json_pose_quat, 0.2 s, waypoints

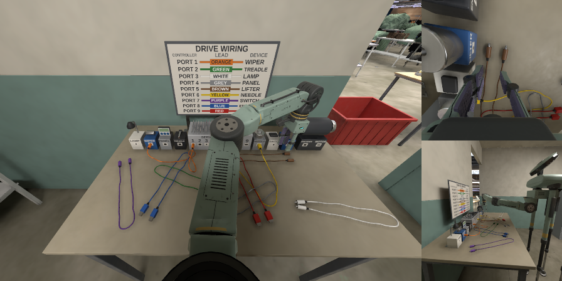R 762 -351 84, -1 1 -100, -99 -14 1, 34. Base. Head 0 40. Camera 241 0 543, 77 0 -64, 0 -100 0
{"arm": {"position": [0.762, -0.351, 0.084], "rotation": [0.000, -0.756, 0.655, 0.008], "gripper": 0.034}, "base": [0.000, 0.000, 0.000], "head": [0.000, 0.697]}

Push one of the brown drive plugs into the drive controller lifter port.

{"arm": {"position": [0.766, -0.371, 0.071], "rotation": [0.016, -0.745, 0.666, -0.009]}}
